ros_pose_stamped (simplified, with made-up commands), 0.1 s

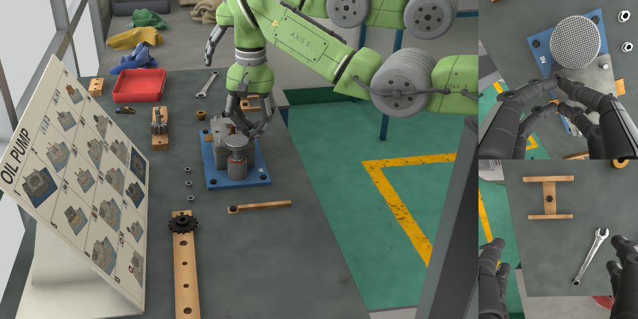R 445 -432 111, 0 0 -100, 100 1 0, 126, tips 18 -74 147, 18 74 146, -18 74 147, -18 -75 147. L 454 -79 90, 0 1 -100, 94 -35 0, 0, tips 19 6 145, 18 -8 146, -18 -7 146, -18 6 146. Base. Camera 584 834 606, -10 -84 -54, -99 12 -2
right_pose: {position: {x: 0.4445, y: -0.4321, z: 0.1110}, orientation: {x: -0.704, y: -0.710, z: 0.001, w: 0.001}}
right_gripper: {position: 0.1261}
right_thumb: {thumb_x: 0.0184, thumb_y: -0.0741, thumb_z: 0.1468}
right_index: {index_x: 0.0184, index_y: 0.0739, index_z: 0.1465}
right_middle: {middle_x: -0.0184, middle_y: 0.0736, middle_z: 0.1466}
right_ring: {ring_x: -0.0184, ring_y: -0.0745, ring_z: 0.1468}
left_pose: {position: {x: 0.4538, y: -0.0793, z: 0.0899}, orientation: {x: -0.823, y: -0.568, z: -0.002, w: 0.002}}
left_gripper: {position: 0.0000}
left_thumb: {thumb_x: 0.0186, thumb_y: 0.0063, thumb_z: 0.1452}
left_index: {index_x: 0.0184, index_y: -0.0081, index_z: 0.1462}
left_middle: {middle_x: -0.0184, middle_y: -0.0072, middle_z: 0.1457}
left_ring: {ring_x: -0.0184, ring_y: 0.0063, ring_z: 0.1459}
base: {forward: 0.0000, left: 0.0000, turn_left: 0.000}

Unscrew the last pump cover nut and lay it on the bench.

right_pose: {position: {x: 0.4448, y: -0.4325, z: 0.1107}, orientation: {x: -0.704, y: -0.710, z: 0.001, w: 0.001}}
right_thumb: {thumb_x: 0.0184, thumb_y: -0.0743, thumb_z: 0.1460}
right_index: {index_x: 0.0184, index_y: 0.0735, index_z: 0.1467}
right_middle: {middle_x: -0.0184, middle_y: 0.0745, middle_z: 0.1469}
right_ring: {ring_x: -0.0184, ring_y: -0.0744, ring_z: 0.1469}
left_pose: {position: {x: 0.4479, y: -0.0754, z: 0.0891}, orientation: {x: -0.920, y: -0.391, z: 0.001, w: 0.000}}
left_gripper: {position: 0.0086}
left_thumb: {thumb_x: 0.0186, thumb_y: 0.0121, thumb_z: 0.1466}
left_index: {index_x: 0.0184, index_y: -0.0115, index_z: 0.1466}
left_middle: {middle_x: -0.0184, middle_y: -0.0115, middle_z: 0.1468}
left_ring: {ring_x: -0.0184, ring_y: 0.0115, ring_z: 0.1470}
base: {forward: 0.0001, left: 0.0001, turn_left: 0.000}
